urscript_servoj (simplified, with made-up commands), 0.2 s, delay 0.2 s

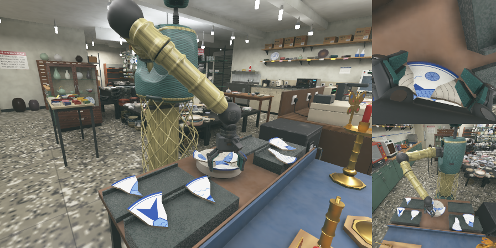R joints 98 38 44 97 93 48 92, 733 -236 842, 0 2 -100, -59 -80 -2, 112. Torso joints 801. Base. Camera 1130 -772 1213, -75 61 -28, 63 78 2
servoj([1.7179, 0.6595, 0.7765, 1.6941, 1.6288, 0.8440, 1.5984])
rq_move(0)
set_torso([0.801])
set_base([0.000, 0.000, 0.0000])

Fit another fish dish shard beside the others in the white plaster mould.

servoj([1.7300, 0.6644, 0.7774, 1.7037, 1.6333, 0.8518, 1.5983])
set_base([0.000, 0.000, 0.0001])
